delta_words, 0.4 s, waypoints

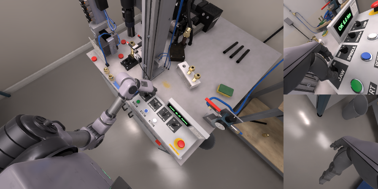R 221 1046 -439, -28 71 -64, 51 68 53, 96, tips 15 -12 123, 26 106 124, 5 106 125, -16 106 122, -40 102 103. L 43 701 282, 14 99 2, -99 14 -9, 45, tips 15 -15 125, 23 -74 125, 5 -75 125, -11 -40 66, -27 -37 59. Base. Head 40 68. Camera 1635, 0 93 37, 100 0 0

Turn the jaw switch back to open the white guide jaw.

R away 1t500500500i500500500m500500500r500500500l500500500 L left 14 up 32 away 16 tipright 1 close 5t498495499i500498500r500499500l500500500 B500500500 E499500
